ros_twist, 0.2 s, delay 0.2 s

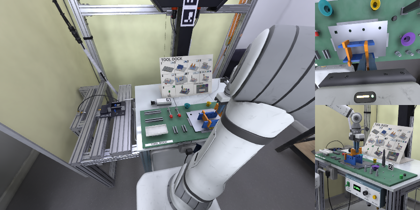R 352 -277 118, 0 0 -100, 0 -100 0, 7. Camera 5 137 562, 71 -12 -70, -16 -99 0

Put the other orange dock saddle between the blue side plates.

twist: {linear: {x: 0.000, y: 0.000, z: -0.007}, angular: {x: 0.00, y: 0.00, z: 0.00}}
gripper: {position: 0.000}
